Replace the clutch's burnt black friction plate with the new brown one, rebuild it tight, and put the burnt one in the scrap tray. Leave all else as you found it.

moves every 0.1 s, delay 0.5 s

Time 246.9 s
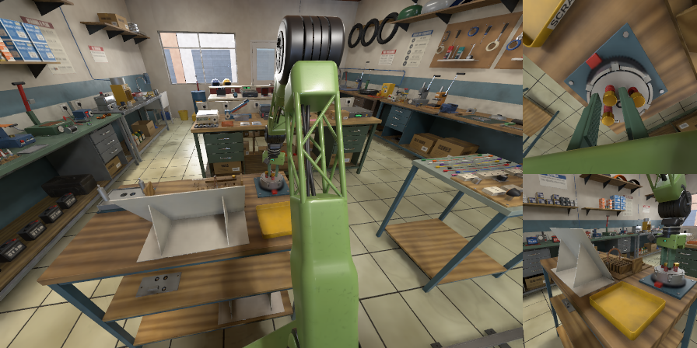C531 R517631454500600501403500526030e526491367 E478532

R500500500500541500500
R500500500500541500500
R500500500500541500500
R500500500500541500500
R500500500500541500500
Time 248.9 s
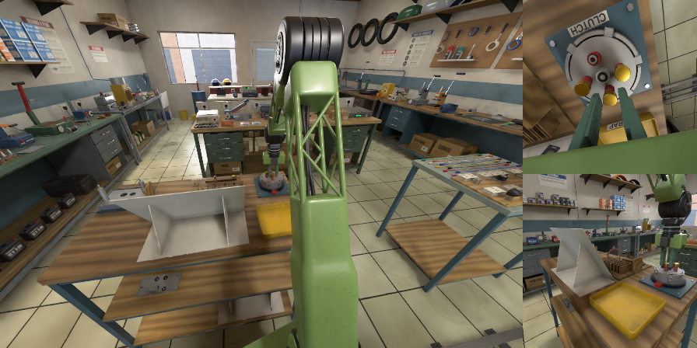C531 R517631454500600499600500490028e526492368 E478532

R500500500500541501500
R500500500500541501500
R500500500500541500500
R499500500500541500500
R499500500500541500500
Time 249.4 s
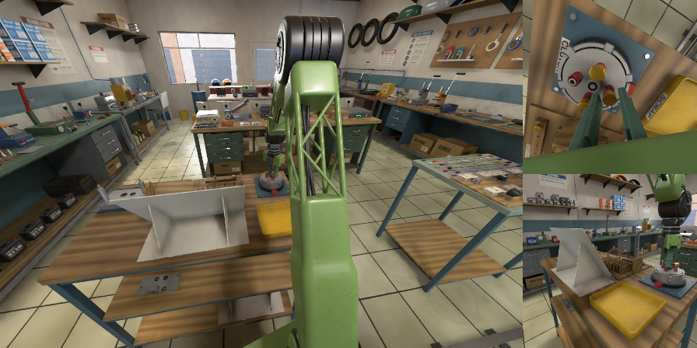C531 R517631454500600500564500424028e526492367 E478532

R500500500500541500500
R500500500500540500500
R501500500500540500500
R500500500500540500500
R500500500500540500500
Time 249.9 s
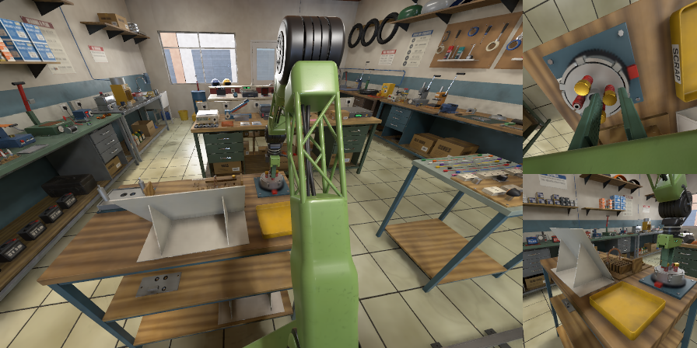C531 R517631454499600500492500400028e526491367 E478532

R500500500500541500500
R500500500500541500500
R501500500499538501500
R501500500499524502500
R501500500500509501500
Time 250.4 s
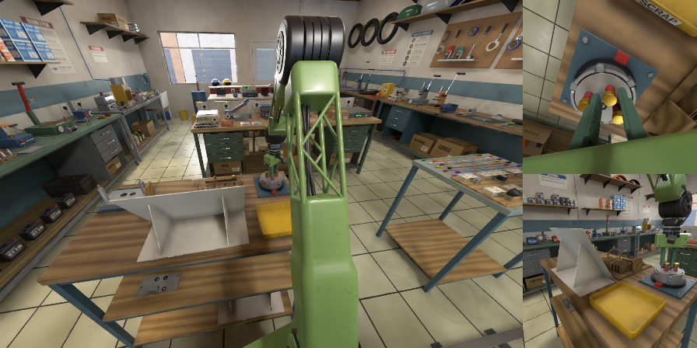C531 R517631454500600501421500439028e526491367 E478532

hold
hold
hold
hold
R500500500500500500472
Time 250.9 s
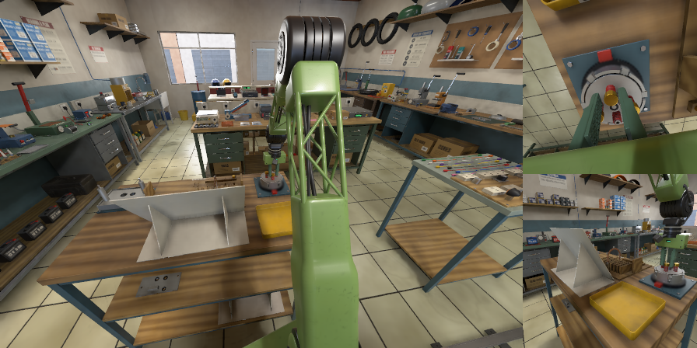C532 R518631454498600500402498480028e527491367 E478532

hold
hold
hold
R499500500500493499500
R499500500500477498500
R499500500500464499500
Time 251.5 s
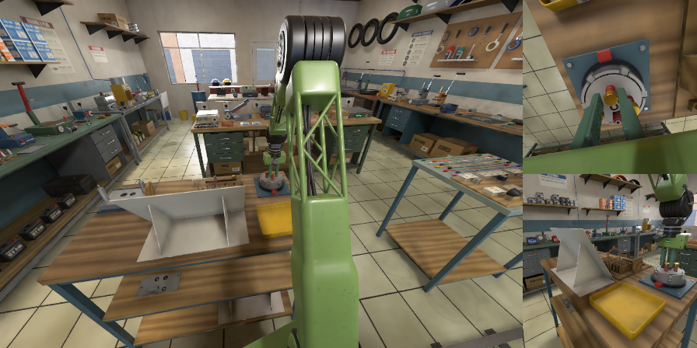C531 R518631454498600500402498480020e527491367 E478532

R500500500500460500500
R500500500500459500500
R500500500500459500500
R500500500500459500500
R500500500500459500500
